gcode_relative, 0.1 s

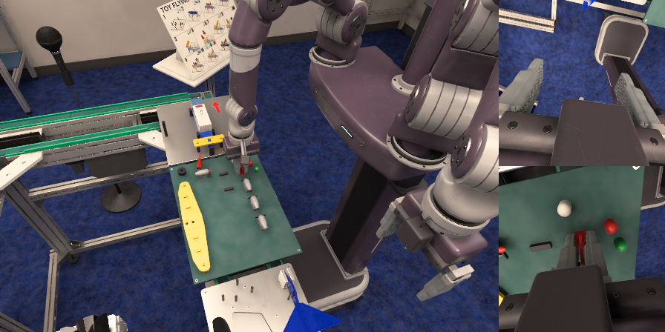R 362 -82 954, -1 0 -100, -100 1 1, 13. L 252 400 1234, 0 0 -100, 0 -100 0, 94. Base. Camera 563 522 1685, -23 -62 -75, -95 32 3

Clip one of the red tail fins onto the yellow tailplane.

T1 G91 G1 X5.3 Y-6.7 Z11.9 A0.0 B0.0 C0.0 S8.8
